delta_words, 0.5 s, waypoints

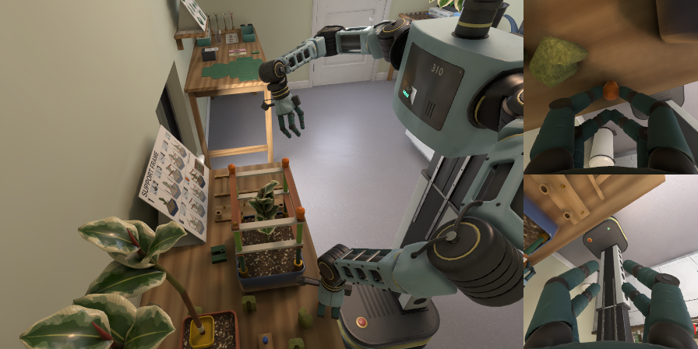R 90 543 872, 34 93 -13, 40 -2 92, 31, tips 18 -23 131, 19 24 131, -19 24 131, -19 -23 131. L 139 810 363, 0 100 0, 23 0 97, 15, tips 19 15 130, 19 -15 130, -19 -5 127, -19 5 127. Base. Camera 834, -4 65 76, 100 6 0

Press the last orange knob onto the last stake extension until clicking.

R right 0i500500500m500500500r500500500 L up 59 near 4 tipaway 0 close 15t500476487i500536477m500526481r500474481 B500500500
